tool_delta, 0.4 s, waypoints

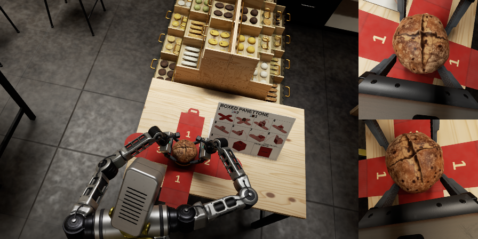R 204 1471 562, -54 84 7, 13 0 99, 107. L 103 1470 576, 54 84 -7, -14 0 -99, 107. Base. Camera 1539, 7 88 46, 100 -8 0

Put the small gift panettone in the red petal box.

R495501464500501500503 L494501465500500500503 B500500500
